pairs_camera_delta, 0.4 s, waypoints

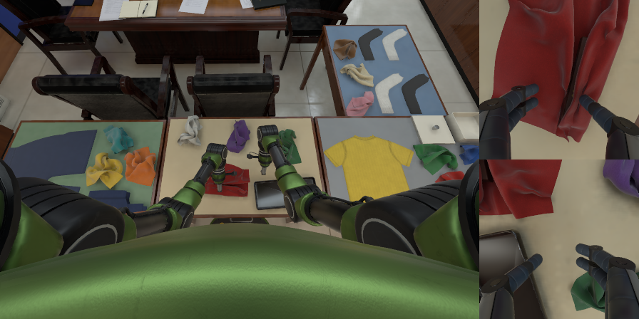R 118 27 1014, 0 31 95, 0 -95 31, 50, tips 0 -34 145, 12 33 147, -12 33 147. L -98 115 1022, 0 36 93, 0 93 -36, 61, tips 0 40 145, 12 -39 147, -12 -39 147. Base. Head 0 69. Camera 1808, 0 -36 -93

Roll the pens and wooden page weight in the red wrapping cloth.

R: position x=+0 y=+0 z=+0 grip=+1 thumb thumb_x=+0 thumb_y=+0 thumb_z=+0 index index_x=+0 index_y=+0 index_z=+0 middle middle_x=+0 middle_y=+0 middle_z=+0 | L: position x=+0 y=-13 z=+5 rotation rx=+0.1 ry=+0.0 rz=+0.0 grip=-1 thumb thumb_x=+0 thumb_y=-1 thumb_z=+0 index index_x=+0 index_y=-1 index_z=+0
